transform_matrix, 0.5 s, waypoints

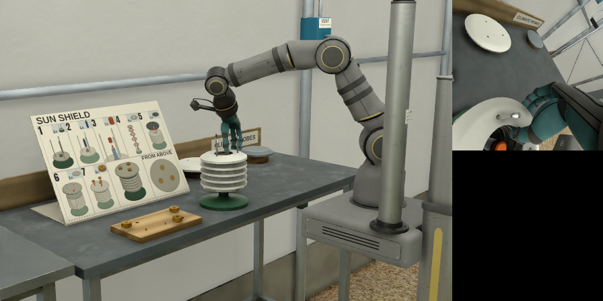R 441 168 987, -13 14 -98, 26 -95 -17, 38, tips 13 14 105, 20 65 105, 6 65 105. Base. Camera -687 1350 1355, 68 -70 -22, -72 -70 0
matrix: 0.957 0.261 -0.126 0.441 0.278 -0.950 0.143 0.168 -0.082 -0.172 -0.982 0.987; gripper: 0.038; thumb: 0.013 0.014 0.105; index: 0.020 0.065 0.105; middle: 0.006 0.065 0.105
base: 0.000 0.000 0.000

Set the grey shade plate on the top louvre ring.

matrix: 0.956 0.264 -0.126 0.441 0.281 -0.949 0.143 0.168 -0.082 -0.172 -0.982 1.002; gripper: 0.042; thumb: 0.013 0.013 0.105; index: 0.020 0.066 0.105; middle: 0.006 0.066 0.105
